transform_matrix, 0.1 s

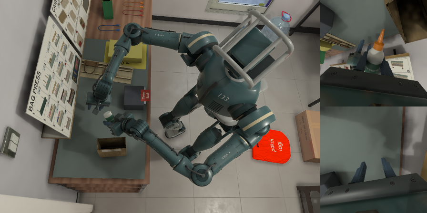R 589 -261 114, 28 -9 -95, 87 -40 30, 44. L 562 -132 207, 39 -66 -65, 92 32 23, 34. Base. Camera 654 249 1259, -29 -29 -91, -86 49 12
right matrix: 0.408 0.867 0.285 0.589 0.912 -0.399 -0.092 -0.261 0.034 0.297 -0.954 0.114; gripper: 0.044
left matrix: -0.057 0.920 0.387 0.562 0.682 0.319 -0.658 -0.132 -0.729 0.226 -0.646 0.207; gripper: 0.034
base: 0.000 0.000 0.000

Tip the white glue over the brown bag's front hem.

right matrix: 0.408 0.869 0.280 0.588 0.913 -0.389 -0.125 -0.265 0.000 0.306 -0.952 0.107
left matrix: -0.127 0.915 0.382 0.566 0.646 0.368 -0.669 -0.135 -0.753 0.162 -0.638 0.196; gripper: 0.030
